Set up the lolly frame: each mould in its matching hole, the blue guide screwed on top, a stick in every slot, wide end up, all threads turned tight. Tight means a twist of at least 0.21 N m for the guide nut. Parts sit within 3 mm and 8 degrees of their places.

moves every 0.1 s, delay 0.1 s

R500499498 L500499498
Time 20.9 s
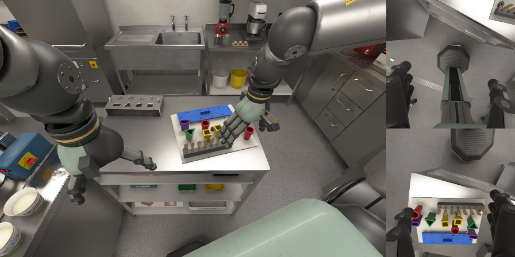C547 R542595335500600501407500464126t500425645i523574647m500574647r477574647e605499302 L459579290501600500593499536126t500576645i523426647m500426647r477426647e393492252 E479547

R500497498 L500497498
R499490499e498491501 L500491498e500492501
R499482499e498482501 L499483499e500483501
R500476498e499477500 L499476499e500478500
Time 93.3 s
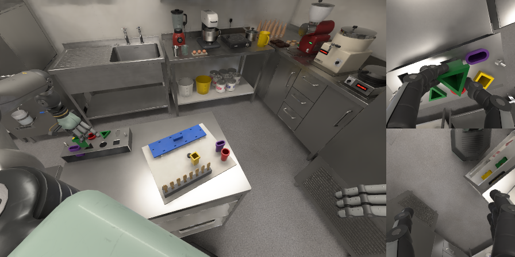C547 R604595273501600501410500543126t500425645i523574647m500574647r477574647e625499204 L357650377503600499402503519036t500529645i523488648m500476646r477418644e378554311 E525547

hold
L502498498
L503498498
hold
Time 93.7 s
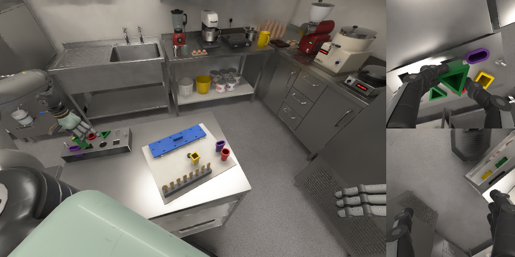C547 R604595273501600501410500543126t500425645i523574647m500574647r477574647e624499204 L357650377503600499402503519036t500529645i523488648m500476646r477418644e378554311 E525547

hold
hold
L505502499500499500500
L508507499499497500500
L506511499
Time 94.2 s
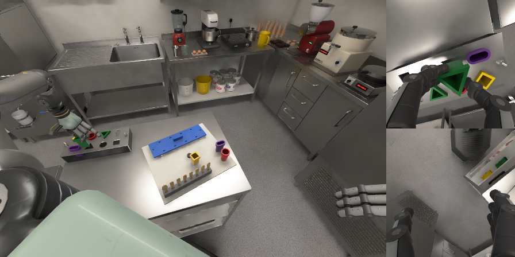C547 R604595273501600501410500543126t500425645i523574647m500574647r477574647e625499204 L359651377503600499402503518036t500529645i523488648m500476646r477418644e379555311 E525547

L503516499
L501522498
L500526498
L500522498
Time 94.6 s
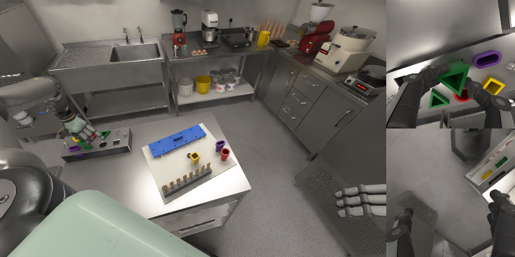C547 R604595273501600501410500543126t500425645i523574647m500574647r477574647e624499204 L360658377503600498401503517036t500529645i523488648m500476646r477418644e380556313 E525547

L501515498t500490497m500505498
L501507498t500491498m500504499
Li500509497
hold
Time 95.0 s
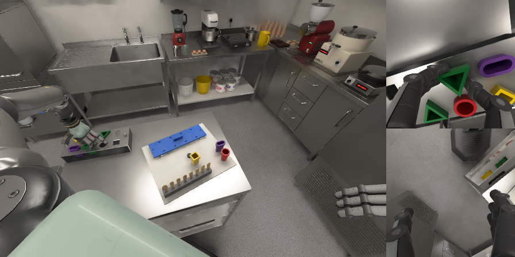C547 R604595273501600501410500543126t500425645i523574647m500574647r477574647e625499204 L360666377503600498401503517036t500529645i523488648m500476646r477418644e382559315 E525547

hold
hold
hold
Lt500496499i500505498m500502499
Lt500501500i500501500m500501500
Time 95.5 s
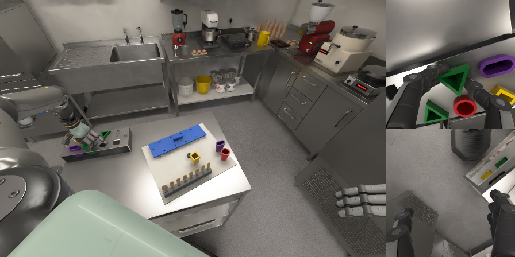C547 R604595273501600501410500543126t500425645i523574647m500574647r477574647e624499204 L360666377503600499401503517036t500529645i523487648m500475646r477418644e382559315 E525547

Li500499500m500499500
hold
Lt500501500i500499500m500498500
Li500498500
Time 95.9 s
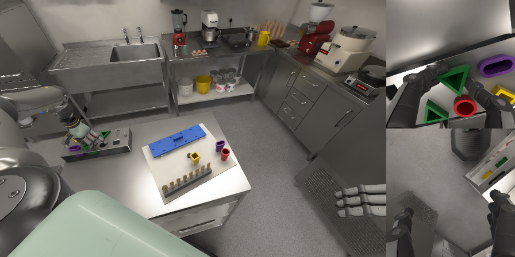C547 R604595273501600501410500543126t500425645i523574647m500574647r477574647e624499204 L360666377503600498401503517039t500531645i523486648m500474646r477418644e382559315 E525547

Lt500505500i500494499m500494500r500499499
Lt500508500i500488498m500490500r500489493
Li500484498m500490500r500485490
Lt500504500m500495500r500484489
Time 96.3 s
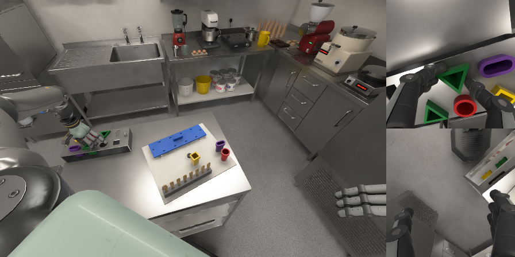C547 R604595273501600501410500543126t500425645i523574647m500574647r477574647e624499204 L360666377503600498401503517047t500534645i523481647m500469646r477416643e382559315 E525547

Lt500501500i500490500m500500501r500489491
Lt500499500i500495500m500503500r500493494
Lt500498500r500496496
Lt500497500r500497498
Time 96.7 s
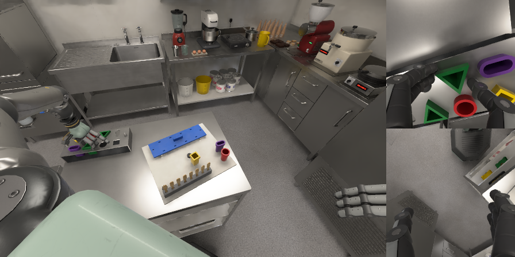C547 R604595273501600501410500543126t500425645i523574647m500574647r477574647e624499204 L360666377503600499401503517055t500538645i523468647m500465647r477401631e382559315 E525547

Lt500497500
hold
hold
L500486499
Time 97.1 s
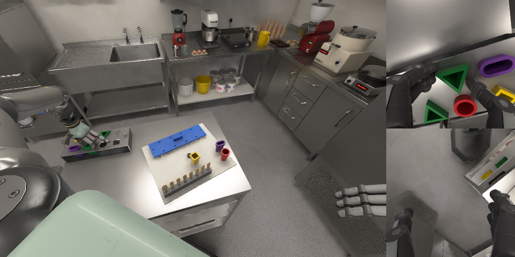C547 R604595273501600501410500543126t500425645i523574647m500574647r477574647e624499204 L360666377503600499401503517051t500535645i523467646m500467646r477397629e382559315 E525547

L502475499501500501500
L511473498
L520477497
L521486497
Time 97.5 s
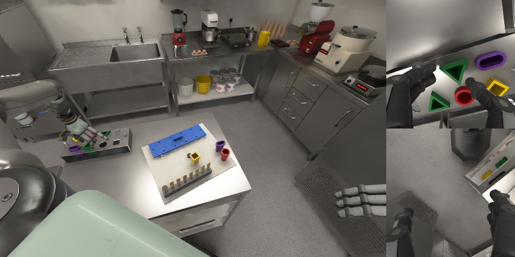C547 R604595273501600501410500543126t500425645i523574647m500574647r477574647e625499204 L362658377502600499401502517050t500535645i523467646m500467646r477397629e379556311 E525547

L516494498
L509498498
hold
hold
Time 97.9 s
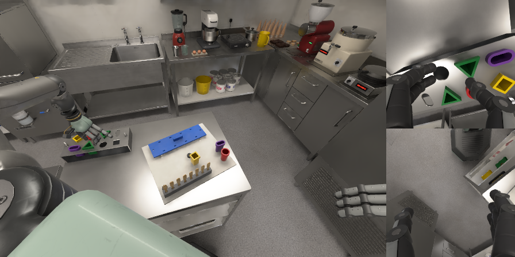C547 R604595273501600501410500543126t500425645i523574647m500574647r477574647e624499204 L368654377502600499401502517050t500535645i523467646m500467646r477397629e377555309 E525547

hold
hold
hold
hold
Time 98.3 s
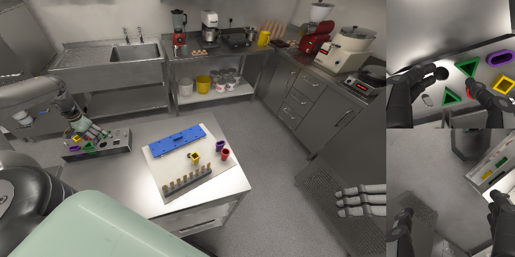C547 R604595273501600501410500543126t500425645i523574647m500574647r477574647e625499204 L369654376502600499401502517050t500535645i523467646m500467646r477397629e377555309 E525547

hold
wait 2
Lt500505502i500491502m500495502
Lt500519504i500471502m500481504
Lt500533502i500446493m500468502
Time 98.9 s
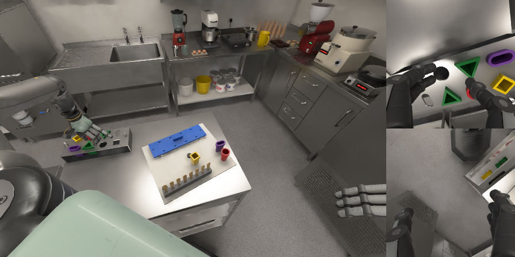C547 R604595273501600501410500543126t500425645i523574647m500574647r477574647e624499204 L369654376502600499401502517052t500536645i523466647m500466647r477397629e377555309 E525547

Lt500532499i500446486m500465498
Lt500526496i500458481
Lt500516496i500484490
Li500489491
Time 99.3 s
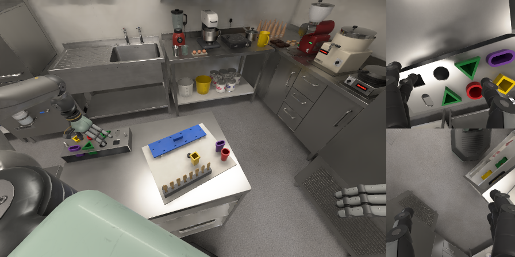C547 R604595273501600501410500543126t500425645i523574647m500574647r477574647e624499204 L369654376502600499401502517123t500570647i523405635m500429647r477397629e377555309 E525547

Lt500504499
L502498498t500500499m500501500
L508491498t500495500m500505500
L516485497t500492500m500508500
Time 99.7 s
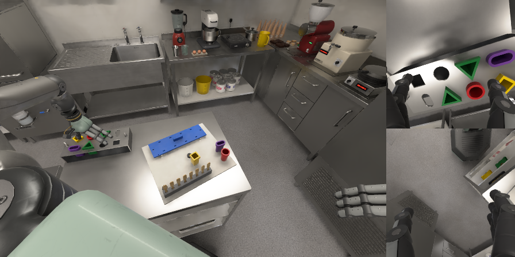C547 R604595273501600501410500543126t500425645i523574647m500574647r477574647e624499204 L369654376502600499401502517126t500575645i523398630m500427647r477397629e377555309 E525547

L533487496501501500500t500490500m500510500
L549491495500502500500t500490499m500510499
L559495495500503500500t500491499m500511499
L563498495500503500500t500493500m500511500
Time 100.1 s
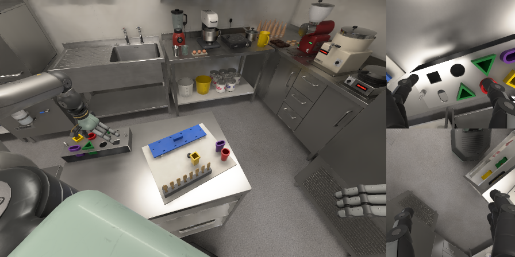C547 R604595273501600501410500543126t500425645i523574647m500574647r477574647e625499204 L382650375502600500402502518109t500565645i523398629m500438647r477398629e375554306 E525547

L563499494500503500500t500494500m500511500
L562499494500503500500t500494500m500511500
Re500500501 L562498495500503499500t500493500m500511500e517495523
L563498494499503499500t500492500m500511500
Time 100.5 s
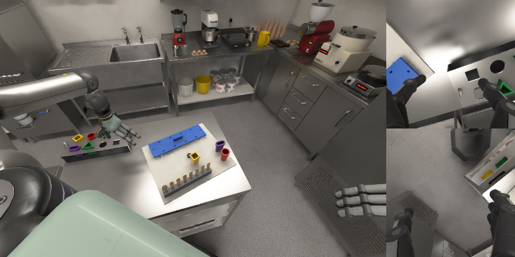C547 R604595273501600501410500543126t500425645i523574647m500574647r477574647e624499204 L410649374502600500403502522088t500557645i523398629m500451647r477398629e378554311 E525547

L564497495500503499500t500491500m500505500
L562500494500503500500t500491500m500505500
L562499495500503500500t500491500
L562499495500503500500t500491500m500502500
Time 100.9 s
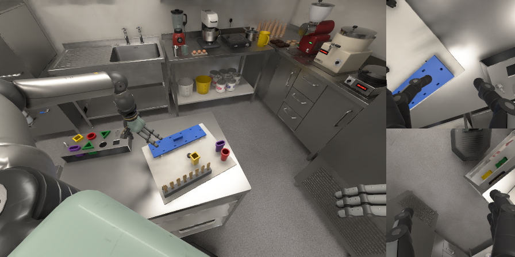C547 R604595273501600501410500543126t500425645i523574647m500574647r477574647e624499204 L438649372502600499404502527071t500549645i523398629m500460647r477398629e388552323 E525547

L563499495500503499500t500501500i500500501m500505500
Re500500502 L563499495500503499500m500501500e543498528
L562499494t500501500e546493527
L563498495500502500500t500496500m500498500e553492525
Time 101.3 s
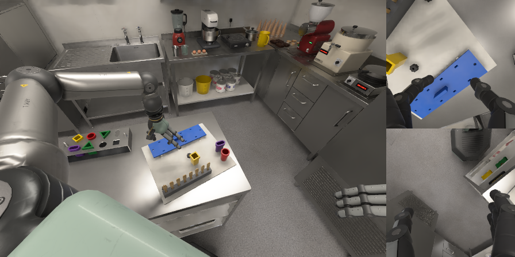C547 R604595273501600501410500543126t500425645i523574647m500574647r477574647e624499204 L465649370502600499405503531063t500545645i523397629m500464647r477398629e404552335 E525547

L563498495500503500500t500496500e553495522
L562499495500503499500t500496500e554498517
L562499495500503499500t500499500m500503500
L562499495500503500500t500495499i500503503m500510499r500502502
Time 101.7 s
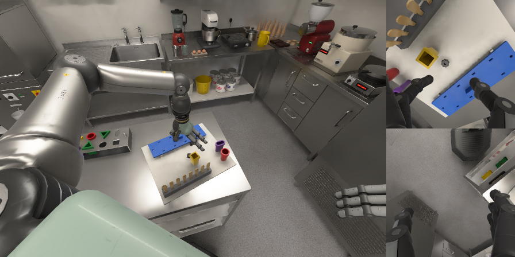C547 R604595273501600501410500543126t500425645i523574647m500574647r477574647e624499204 L493649368502600498406503534062t500542645i523398630m500462647r477398629e427550345 E525547

L562500495500503500500t500498500i500499499m500499500r500500499e563497505
L561499496501503499500i500499499m500497500e561494500
L558499496501503499500e558498496
L553501495i500498498r500496496
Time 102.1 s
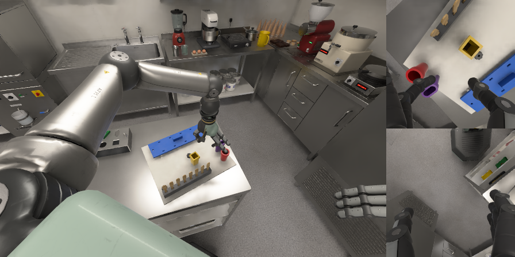C547 R604595273501600501410500543126t500425645i523574647m500574647r477574647e624499203 L520649367502600498408503539058t500540645i523399630m500465646r477400631e453549347 E525547

L542507496500502499500r500496496
L530512497r500496496
L515513499501501500500
L504511499
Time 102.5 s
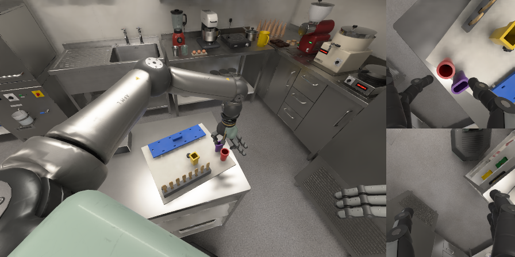C547 R603595273500600501410500543126t500425645i523574647m500574647r477574647e623499204 L540652365503600498409503541060t500540645i523399631m500462646r477401632e472552344 E525547

L499506499
Lr500496496
hold
hold
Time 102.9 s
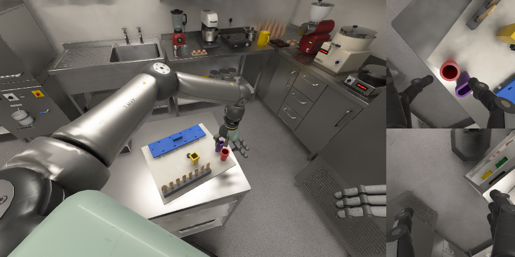C547 R603595273500600501410500543126t500425645i523574647m500574647r477574647e623499203 L541656365502600498409503542060t500540645i523399631m500462646r477401633e475554343 E525547

Lr500496496
hold
L498500500
L496500500
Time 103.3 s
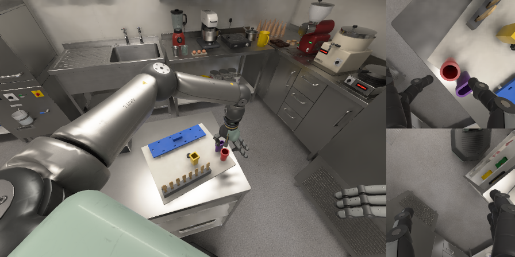C547 R603595273500600501410500543126t500425645i523574647m500574647r477574647e623499203 L541656365502600498409503542060t500540645i523399631m500462646r477402633e475554343 E525547

Lr500496496
hold
hold
L501507499i500498498m500501500
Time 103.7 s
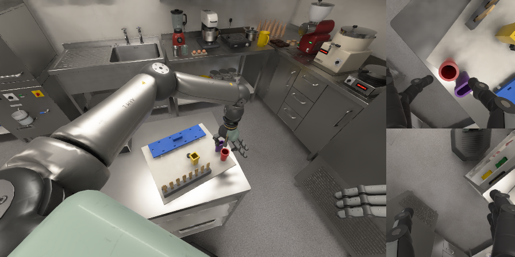C547 R603595273500600501410500543126t500425645i523574647m500574647r477574647e624499203 L541656365502600498409503542060t500540645i523399631m500462646r477402633e475554343 E525547

L503515499500500499500t500498500m500504500
L502520499t500494499i500501500m500509499r500497498
L500521499t500497499i500498498m500502500r500495496
L499517499t500495499m500502500
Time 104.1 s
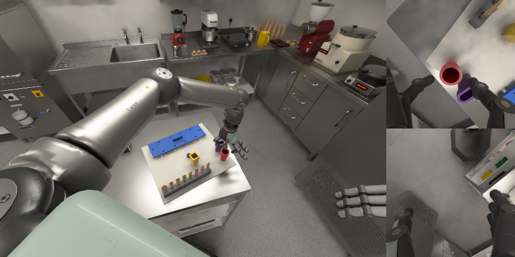C547 R603595273500600501410500543126t500425645i523574647m500574647r477574647e623499203 L542663365503600498409503542052t500537645i523401633m500467646r477401633e477560342 E525547

L499510499t500496500i500496497m500505500r500498498
L498504499t500499500i500496496m500501500r500499499
Lt500499500i500497497m500502500
Lm500498500r500497497
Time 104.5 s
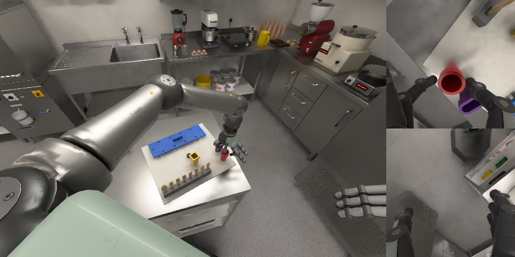C547 R603595273500600501410500543126t500425645i523574647m500574647r477574647e623499203 L542667365503600498409503541047t500534645i523399631m500470646r477400631e478562341 E525547

Lt500499500m500501500r500498498
Lt500496500m500504500
hold
Lt500495500m500504500
Lt500499500
Lt500495499i500503503m500510498r500499499
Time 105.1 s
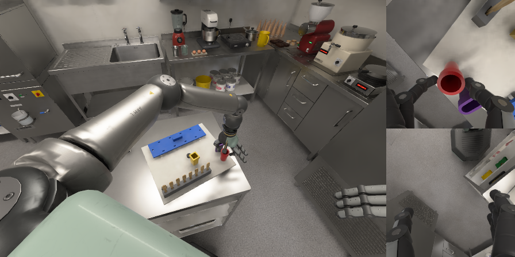C547 R603595273500600501410500543126t500425645i523574647m500574647r477574647e623499203 L542667365503600498409503542043t500532645i523398629m500471647r477400632e478562341 E525547

Lt500491498i500506505m500516496r500503502
Lt500490497m500517495r500506505
Lt500488497i500506505m500517495r500506505
L499499499i500506505r500504503
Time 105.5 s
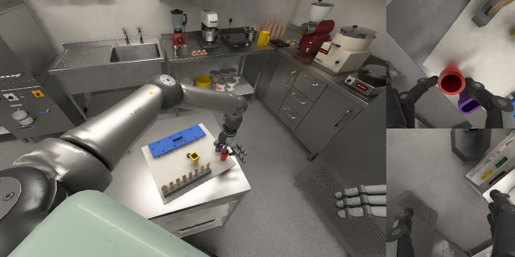C547 R603595273500600501410500543126t500425645i523574647m500574647r477574647e623499203 L542667365503600498409503542041t500532645i523402633m500473646r477405636e478562341 E525547

Li500507505r500504502
Li500507505r500503502
Lr500503502
L498497499i500505503r500505503
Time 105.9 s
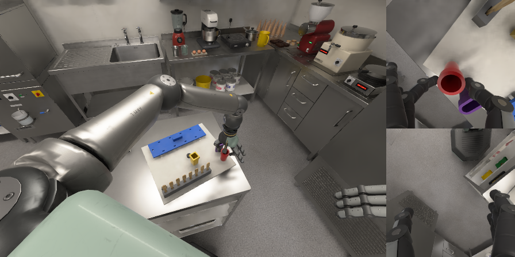C547 R603595273500600501410500543126t500425645i523574647m500574647r477574647e623499203 L542667365503600498409503542041t500531644i523410639m500473646r477411639e478562341 E525547

L497488500r500504502
L495477500
L485468501i500503502r500503501e484479507
L473464501i500503502r500504502e471475509
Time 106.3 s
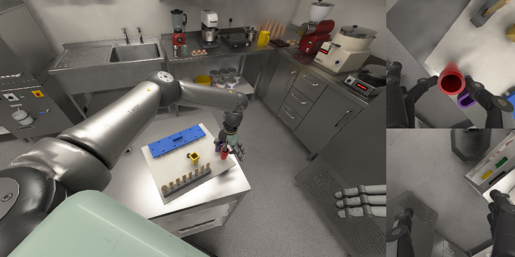C547 R603595273500600501410500543126t500425645i523574647m500574647r477574647e623499203 L542662365503600499409503542041t500531644i523414642m500473646r477415642e476559342 E525547

L459468503500499500500e459477511
L449476503i500501500r500505502
L441484505499498500500
L436492505
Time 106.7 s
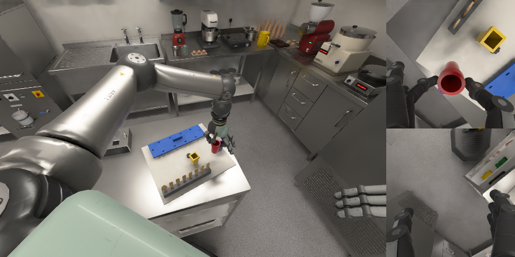C547 R603596273500600501410500543126t500425645i523574647m500574647r477574647e624499204 L523648367504600499409504541041t500531644i523417643m500473646r477420644e451548347 E525547

L435496505499498500500i500502501r500502501
L435498504e445495493
L435500504500499500500i500504502e447495489
L436499504500499500500
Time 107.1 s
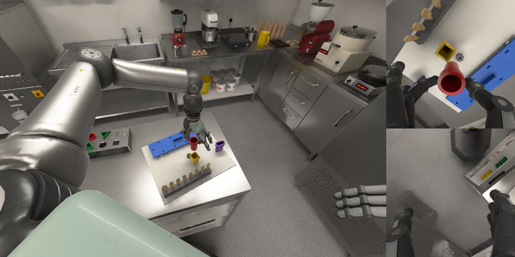C547 R604595273500600501410500543126t500425645i523574647m500574647r477574647e624499203 L498647369504600498408504538041t500531644i523418644m500473646r477422645e432546345 E525547

L436499504500498501500
L435500504500498501500
L436500505499498500500
L436500505e459501476
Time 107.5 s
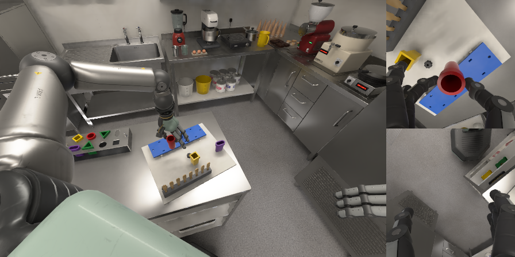C547 R604595273500600501410500543126t500425645i523574647m500574647r477574647e624499203 L466647372504600499407504536041t500531644i523420645m500473646r477423645e404547335 E525547

L436500504500499500500e464501475
L437499504500498500500e468503475
L437499504
L437499504500499501500
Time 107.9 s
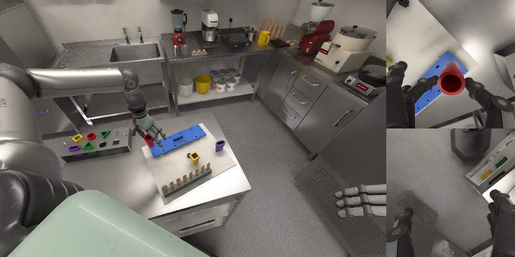C547 R604595273500600501410500543126t500425645i523574647m500574647r477574647e624499203 L438647374504600498406505534041t500531644i523420645m500473646r477423645e388548323 E525547

L436500505500498501500
L436500505
L436500505500498500500
L437499504
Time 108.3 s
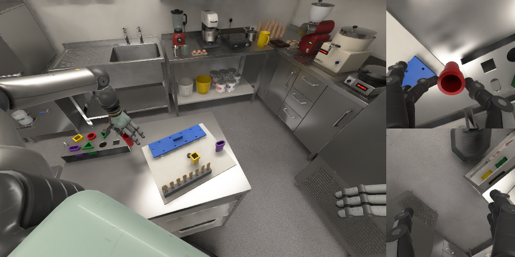C547 R604595273501600501410500543126t500425645i523574647m500574647r477574647e624499204 L413647377504600498405504532041t500531644i523420645m500473646r477423645e381551315 E525547

L441499504501498501500
L445499504
L454500503500499500500
L465502502500499500500
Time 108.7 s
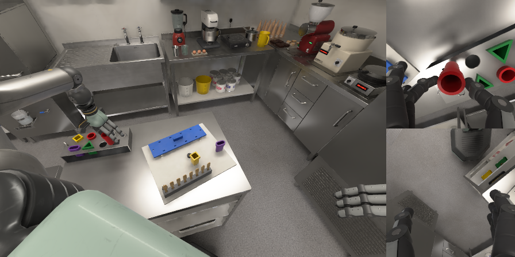C547 R604595273501600501410500543126t500425645i523574647m500574647r477574647e625499204 L387648379504600499405504529041t500531644i523421645m500473646r477423645e378553310 E525547

L478505501
L489506500
L496504499
hold
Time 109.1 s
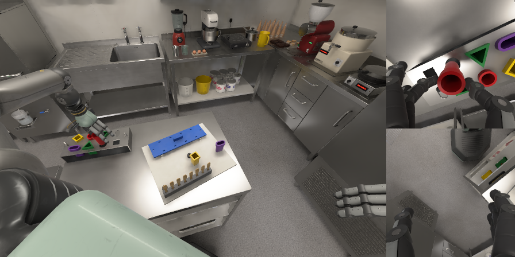C547 R604595273501600501410500543126t500425645i523574647m500574647r477574647e625499204 L375650380504600498404505529041t500531644i523421645m500473646r477423645e379553312 E525547

hold
hold
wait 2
L503498499
hold
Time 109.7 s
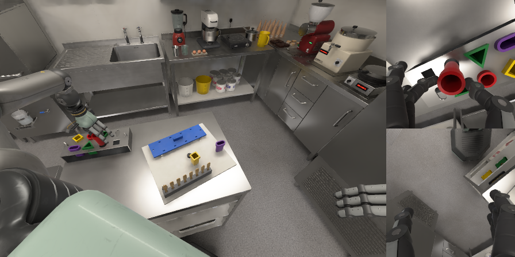C547 R604595273501600501410500543126t500425645i523574647m500574647r477574647e624499204 L375650380504600499404504529041t500531644i523421645m500473646r477423645e379553312 E525547

L502498498
hold
hold
L500504498500500501500
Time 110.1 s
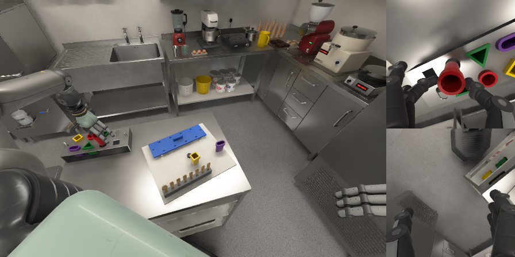C547 R604595273501600501410500543126t500425645i523574647m500574647r477574647e624499204 L376650380504600499404504529041t500531644i523421645m500473646r477423645e379553312 E525547

L500510498499500502500
L500514498
L500517499
L500522498
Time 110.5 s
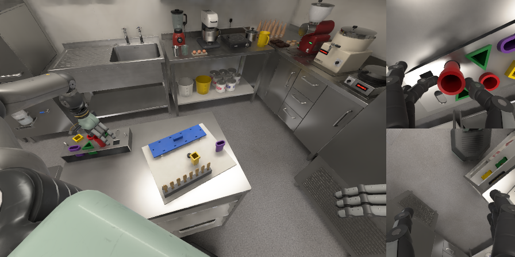C547 R604595273501600501410500543126t500425645i523574647m500574647r477574647e624499204 L376654380502600498404503529041t500531644i523421645m500473646r477423645e380554313 E525547

L500524498
L501519498
L500512499
L501505498
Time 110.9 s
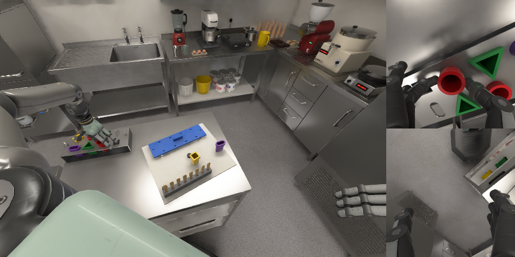C547 R604595273501600501410500543126t500425645i523574647m500574647r477574647e624499204 L375664380502600497404503529041t500531644i523421645m500473646r477423645e382556316 E525547

L501500498
hold
hold
Lt500492499i500501500m500513497
